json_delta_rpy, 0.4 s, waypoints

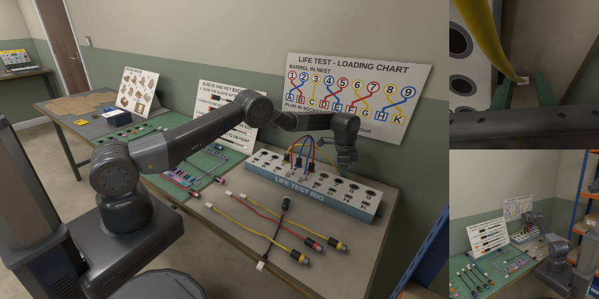R 735 -439 26, 4 -17 -98, 96 26 0, 32. Base. Camera -145 -575 605, 65 56 -51, 64 -76 -2

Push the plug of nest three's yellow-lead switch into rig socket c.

{"arm": {"position": {"x": -0.3, "y": -0.7, "z": -0.3}, "grip": 0.00}, "base": {"forward": 0.1, "left": -0.1, "turn_left": 0.0}}
